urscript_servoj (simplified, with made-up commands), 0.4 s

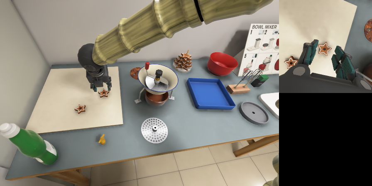R joints 145 7 32 104 124 45 77, 773 -30 82, 33 -10 -94, -29 -96 0, 54. Torso joints 542. Base. Camera 314 38 555, 55 -35 -76, -45 -89 8
servoj([2.5267, 0.1294, 0.5664, 1.8117, 2.1669, 0.7852, 1.3522])
rq_move(133)
set_torso([0.542])
set_base([0.000, 0.000, 0.0000])

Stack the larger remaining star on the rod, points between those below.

servoj([2.5164, 0.1221, 0.5572, 1.8196, 2.1537, 0.7627, 1.3685])
set_base([0.000, 0.000, 0.0002])
